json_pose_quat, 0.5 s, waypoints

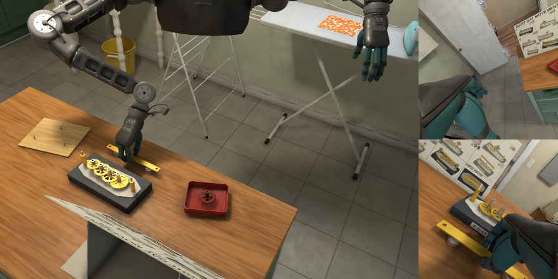R 452 -214 31, 6 -3 -100, 88 -47 6, 13, tips 15 32 124, 23 60 126, 6 60 125, -10 41 57. L 381 467 377, 0 0 -100, -100 0 0, 96, tips 15 12 123, 21 -106 124, 4 -106 125, -13 -107 122. Base. Camera 1291 45 906, -73 0 -68, -3 100 3
{"right": {"position": [0.452, -0.214, 0.031], "rotation": [0.026, 0.858, 0.513, 0.017], "gripper": 0.013, "thumb": [0.015, 0.032, 0.124], "index": [0.023, 0.060, 0.126], "middle": [0.006, 0.060, 0.125], "ring": [-0.010, 0.041, 0.057]}, "left": {"position": [0.381, 0.467, 0.377], "rotation": [0.000, -0.707, 0.707, 0.000], "gripper": 0.096, "thumb": [0.015, 0.012, 0.123], "index": [0.021, -0.106, 0.124], "middle": [0.004, -0.106, 0.125], "ring": [-0.013, -0.107, 0.122]}, "base": [0.000, 0.000, 0.000]}

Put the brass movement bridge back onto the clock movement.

{"right": {"position": [0.452, -0.214, 0.042], "gripper": 0.000, "thumb": [0.017, 0.048, 0.119], "index": [0.022, 0.051, 0.123], "middle": [0.006, 0.053, 0.122], "ring": [-0.010, 0.043, 0.056]}, "left": {"rotation": [0.000, -0.707, 0.707, 0.001]}, "base": [0.000, -0.001, 0.000]}
